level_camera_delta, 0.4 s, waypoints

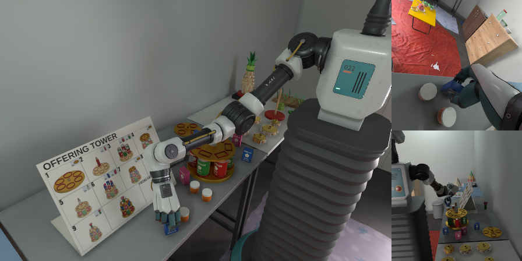R -39 667 558, 0 100 1, 37 1 -93, 28, tips 15 26 124, 23 68 125, 6 68 126, -10 40 66, -21 39 60. Base. Camera 721, 3 50 86, 100 -6 0

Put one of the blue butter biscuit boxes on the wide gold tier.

R500500500500500500487t500505500i500493500m500490499r500500500l500499500 B500500500
